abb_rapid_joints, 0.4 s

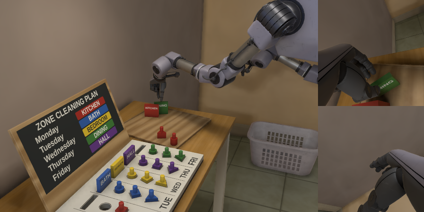R joints -13 18 128 155 49 -160, 482 -303 211, 52 -44 -74, 82 1 57, 96, tips 15 -12 123, 26 105 124, 5 106 125, -16 106 122, -40 102 103. L joints 37 -9 59 15 -66 -38, 655 125 102, 0 0 -100, -77 63 1, 25, tips 15 -27 124, 22 -67 125, 5 -67 125, -11 -40 66, -27 -37 59. Torso joints 569. Base. Camera -487 1361 745, 63 -68 -38, -73 -68 0
T_ROB_R: MoveAbsJ [-13.4,18.5,128.3,155.0,49.3,-160.3], vmax, fine, tool0;
T_ROB_R: g_MoveTo 96.0;
T_ROB_R: Set_thumb [15.0,-12.1,123.1];
T_ROB_R: Set_index [25.9,105.4,124.4];
T_ROB_R: Set_middle [5.0,106.3,125.3];
T_ROB_R: Set_ring [-16.1,106.2,121.7];
T_ROB_R: Set_little [-39.7,102.0,103.2];
T_ROB_L: MoveAbsJ [36.8,-8.6,59.0,14.9,-66.2,-38.3], vmax, fine, tool0;
T_ROB_L: g_MoveTo 24.9;
T_ROB_L: Set_thumb [14.5,-26.9,124.3];
T_ROB_L: Set_index [22.2,-66.7,125.3];
T_ROB_L: Set_middle [5.0,-66.7,125.4];
T_ROB_L: Set_ring [-11.3,-40.0,65.8];
T_ROB_L: Set_little [-27.0,-37.3,59.1];
Set_torso [568.9];
Set_base [0.0,0.0,0.0];

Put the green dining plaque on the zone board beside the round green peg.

T_ROB_L: MoveAbsJ [37.0,-8.7,58.1,14.9,-65.5,-38.5], vmax, fine, tool0;
T_ROB_L: Set_thumb [14.6,-26.1,124.3];
T_ROB_L: Set_index [22.6,-66.7,125.3];
T_ROB_L: Set_middle [5.0,-66.5,125.4];
T_ROB_L: Set_ring [-11.5,-40.6,65.2];
T_ROB_L: Set_little [-27.1,-37.4,59.1];
